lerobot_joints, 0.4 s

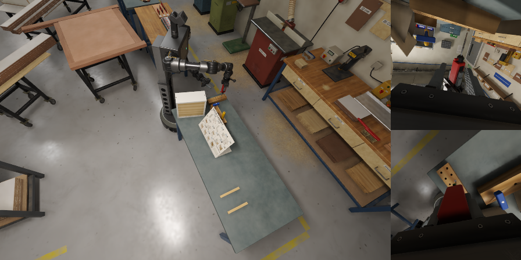R joints 96 0 -123 66 -62 19 -38, 603 -75 222, -2 1 -100, 28 -96 -1, 42. L joints -9 5 -32 95 -2 6 -1, 464 -9 139, 83 -56 0, 56 83 0, 43. Torso joints 872. Base. Camera 537 -1391 1575, -8 47 -88, 97 23 4
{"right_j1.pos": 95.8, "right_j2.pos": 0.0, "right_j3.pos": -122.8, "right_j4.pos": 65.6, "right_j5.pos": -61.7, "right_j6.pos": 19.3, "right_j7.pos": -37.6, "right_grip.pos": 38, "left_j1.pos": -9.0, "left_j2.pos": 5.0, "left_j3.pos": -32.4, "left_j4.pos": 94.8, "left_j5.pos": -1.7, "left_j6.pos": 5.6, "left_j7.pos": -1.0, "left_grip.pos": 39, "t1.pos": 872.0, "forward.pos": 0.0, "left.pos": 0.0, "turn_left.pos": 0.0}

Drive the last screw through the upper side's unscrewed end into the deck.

{"right_j1.pos": 95.5, "right_j2.pos": -0.3, "right_j3.pos": -122.9, "right_j4.pos": 65.2, "right_j5.pos": -61.6, "right_j6.pos": 19.3, "right_j7.pos": -37.6, "right_grip.pos": 29, "left_j1.pos": -9.1, "left_j2.pos": 5.0, "left_j3.pos": -32.4, "left_j4.pos": 94.8, "left_j5.pos": -1.7, "left_j6.pos": 5.7, "left_j7.pos": -1.0, "left_grip.pos": 39, "t1.pos": 872.1, "forward.pos": 0.2, "left.pos": 0.0, "turn_left.pos": 0.0}
